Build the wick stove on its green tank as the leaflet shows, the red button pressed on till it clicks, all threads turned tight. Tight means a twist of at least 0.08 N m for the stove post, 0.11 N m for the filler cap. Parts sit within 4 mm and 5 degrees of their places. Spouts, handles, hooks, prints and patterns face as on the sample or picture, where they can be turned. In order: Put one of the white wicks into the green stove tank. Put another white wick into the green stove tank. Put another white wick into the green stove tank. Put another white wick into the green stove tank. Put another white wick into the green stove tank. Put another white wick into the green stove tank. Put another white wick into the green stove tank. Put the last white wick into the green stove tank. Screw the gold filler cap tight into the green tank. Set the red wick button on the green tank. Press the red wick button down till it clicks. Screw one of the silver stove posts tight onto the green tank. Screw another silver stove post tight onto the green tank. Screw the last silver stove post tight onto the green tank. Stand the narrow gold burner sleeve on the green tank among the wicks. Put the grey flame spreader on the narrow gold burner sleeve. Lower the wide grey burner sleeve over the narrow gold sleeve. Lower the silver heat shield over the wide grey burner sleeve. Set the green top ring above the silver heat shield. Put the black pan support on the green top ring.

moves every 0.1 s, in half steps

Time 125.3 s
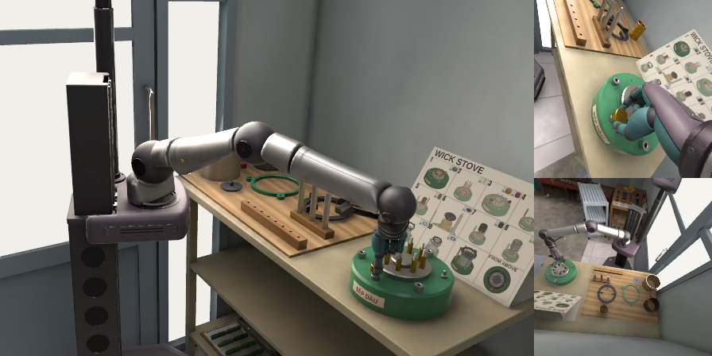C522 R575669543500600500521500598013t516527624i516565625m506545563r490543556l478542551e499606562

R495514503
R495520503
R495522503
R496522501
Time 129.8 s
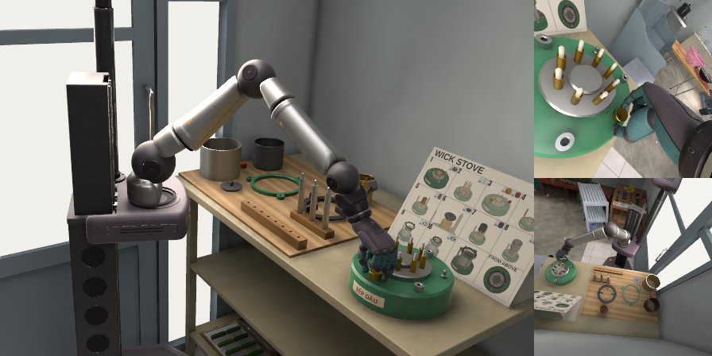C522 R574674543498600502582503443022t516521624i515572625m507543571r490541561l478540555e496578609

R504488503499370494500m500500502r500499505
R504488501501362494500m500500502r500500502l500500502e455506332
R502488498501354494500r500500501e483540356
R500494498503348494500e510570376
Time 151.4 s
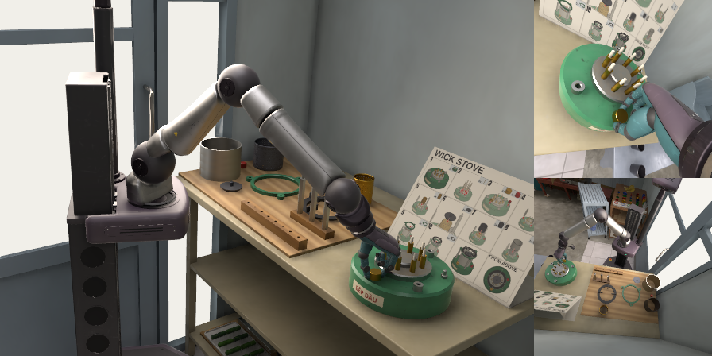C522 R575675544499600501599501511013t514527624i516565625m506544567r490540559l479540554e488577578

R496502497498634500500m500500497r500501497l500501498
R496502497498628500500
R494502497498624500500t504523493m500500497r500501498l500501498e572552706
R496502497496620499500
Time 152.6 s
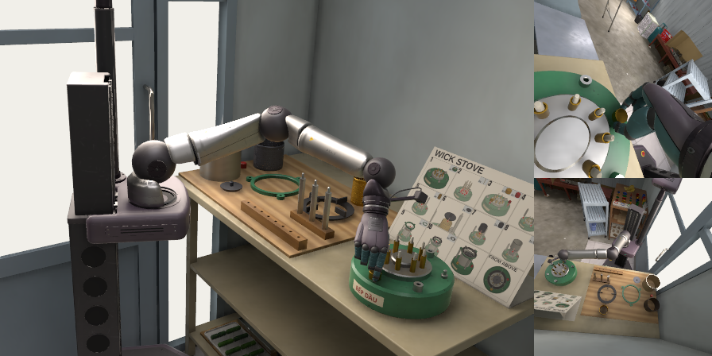C522 R575675544502600501482501402013t515527625i516565625m506545562r490543556l478542551e513615634

hold
hold
Rt502522493i502482494
R496500497499496504500t501511498i501491498
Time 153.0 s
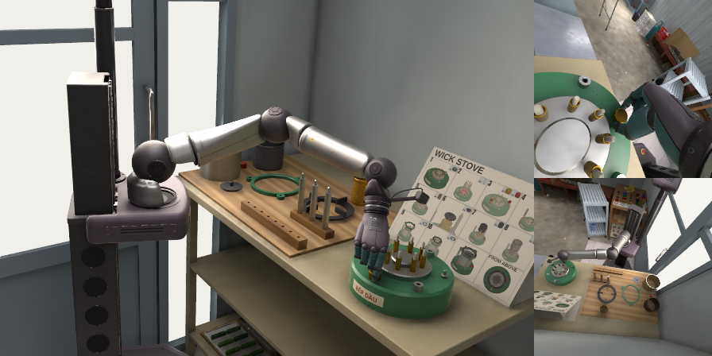C522 R575675544501600500479501402013t515527625i515565625m506545562r490543556l478542551e514615633

R496498497499490504500t500499500i501500500e499502504
R496498497500480502500t500498500i501502500
R496498499500466502500t500496500i500505500
R498496500500432502500t499495499i499507500m500499503r500498502l500499502
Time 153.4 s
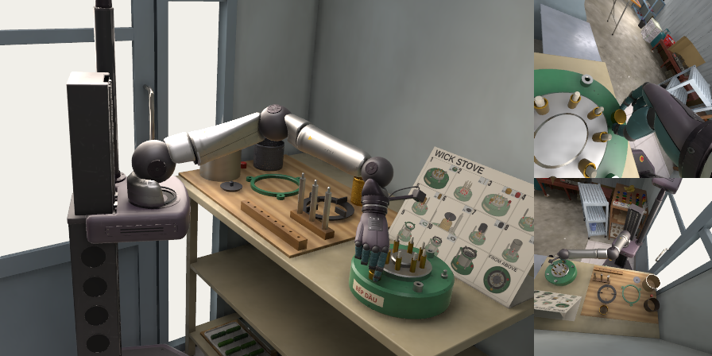C522 R574674544501600500491500400019t516522625i516568625m506545562r490543556l478542551e513614635

R498494500500396502500i499505500m500498507r500499504
R498494500500376500500t499498499m500499508r500498507l501498505
R498496502500370500500t500501500m500499507l501499503
R498498502498372498500i500501500m500500505l501498504e423336359
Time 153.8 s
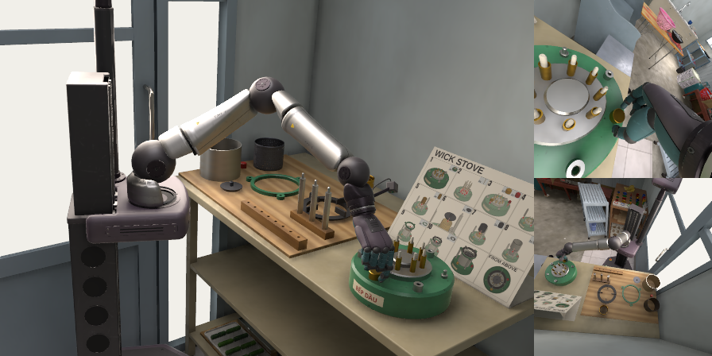C522 R574674543499600502552502415023t515520624i515572625m506543571r490541562l478540556e505594630

R502498502498374498500m500500502r500500502l501499503
R502496502498376498500m500500502r500500502
R504492503499374496500r500500502l500500502
R504488503499370494500
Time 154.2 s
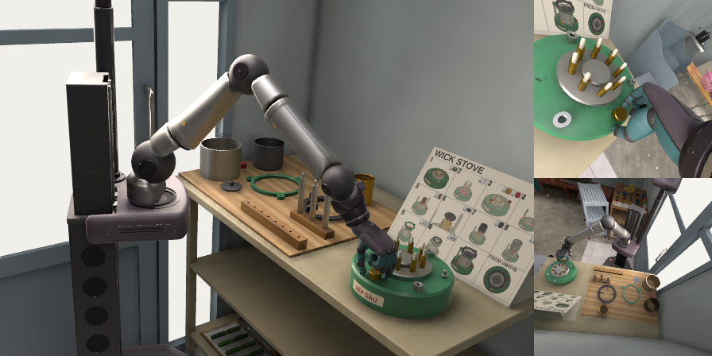C522 R574675544497600501594503466022t515521624i515573625m506543574r490541565l479539559e493575601

R504488503501362494500m500501501r500499501l500500501
R504490501501354494500r500499501e485540358
R502494500503348496500
R498498500503344496500
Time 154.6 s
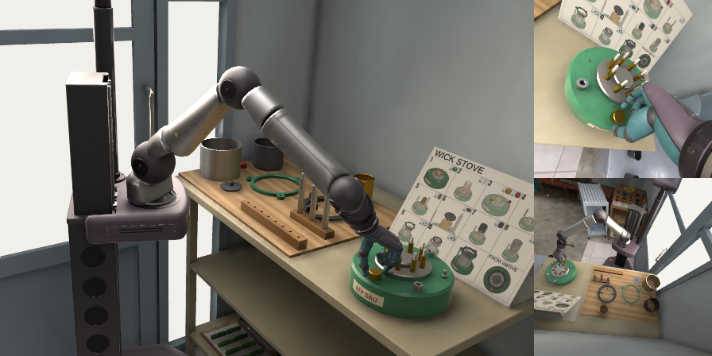C522 R575673544499600499591501542022t515521624i515571625m506544574r490540566l479539559e489578578

R496506501504344499500
R492512500502348498500
R490514498502370500500i499502501
R490512498502412500500i499503501
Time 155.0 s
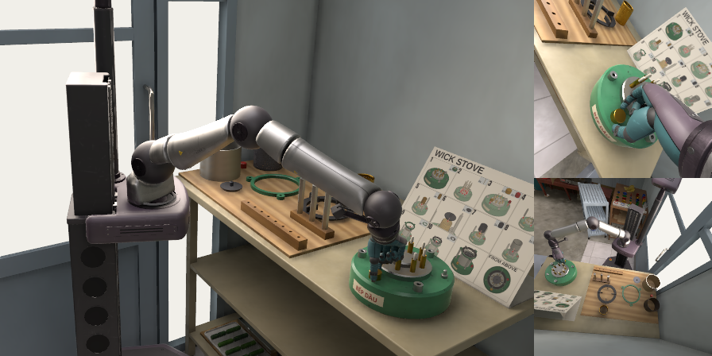C522 R575674544501600499541500591022t515521624i515572625m506544574r490540566l479539559e497597565

R492508498502454502500
Ri500499500
Ri500499500
hold
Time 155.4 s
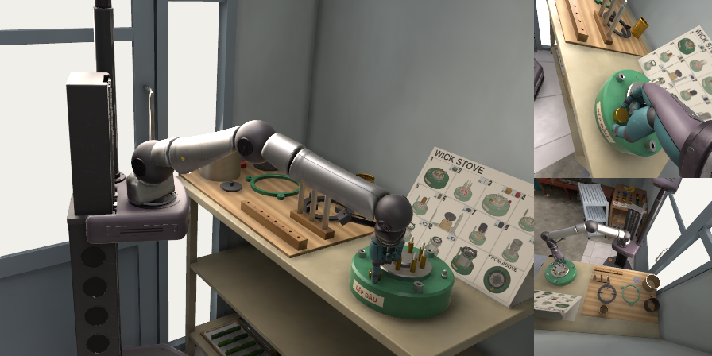C522 R575675544500600500521500598023t515521624i515573626m506544574r490540566l479539559e500605563

hold
R497500504500502500500t500504500i500495500
R497500504500504500500t500505500i500494500
R497500504500508500500t500505500i500494500
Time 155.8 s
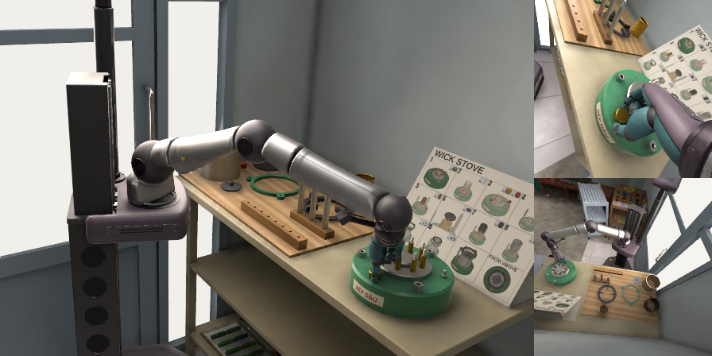C522 R575675544500600500522500598018t515524624i515570626m506544574r490540566l479539559e500605563

R497500504500512500500t500504500i500493500
R498500502500518500500t500504500i501493500
R498500502500528500500t501505499i501493498
R498500500500560500500t501515496i502485495m500500497r500501498l500501498e471432521
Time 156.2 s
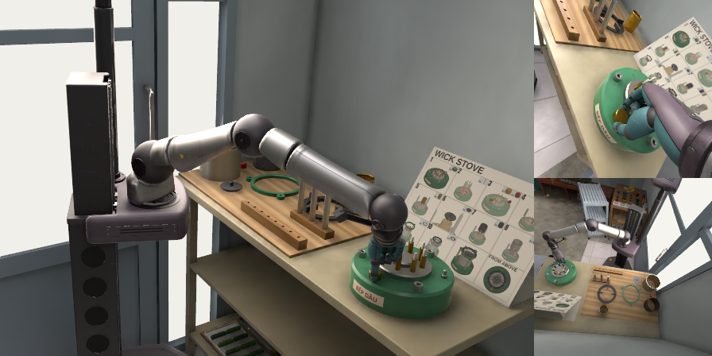C522 R575675545500600500533500594014t515526625i515566626m506544574r490540566l479539559e498602563

R500502500500594500500t503524492i504477491r500500497l501500497
R498500500498620500500t503526491i504475490m500500497l501500497
R498500500498632500500t503526491i504474490m500500497r500500497l501501498
R496500499498636500500m500500497r500500497l500500498
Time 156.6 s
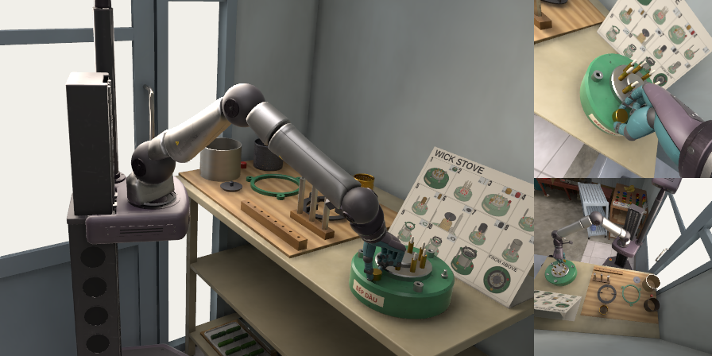C522 R575675544499600500582500557012t514527624i518565625m506544570r491540562l479540556e492586570

R496500499500638500500m500500497l500500498
R496500499498638500500t505526491i500475490m500500497r500500497l500500498e488434614
R494502499498636500500
R494502497498632500500t508526491m500500497r499500497l500501498
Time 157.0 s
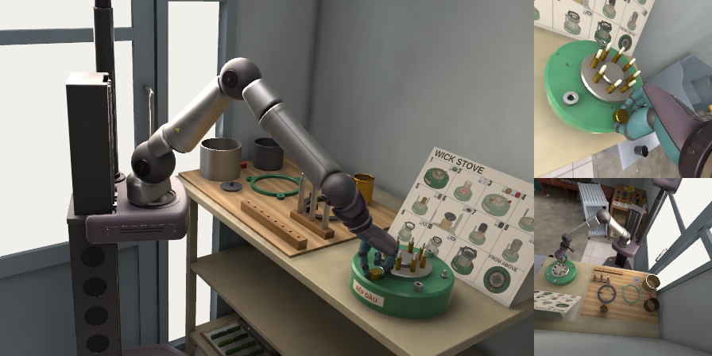C522 R575675545499600501599501486012t514527624i515565625m506544567r491540559l479540554e489575586

R493504495498626500500e559524689
R495504495498622500500m500500497r500501498l500501498
R494502497496620501500
R496502499496622501500t500525491m500501498l500501499
